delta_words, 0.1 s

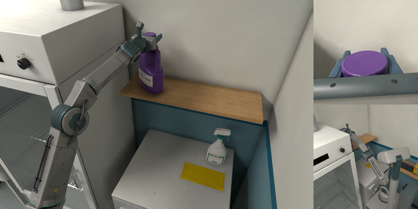R -15 318 1003, 43 -1 90, 90 1 -43, 56. Camera 1885, 0 59 81, 100 1 0

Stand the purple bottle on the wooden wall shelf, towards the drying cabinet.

R left 1 up 3 near 1 tipnear 1 close 10
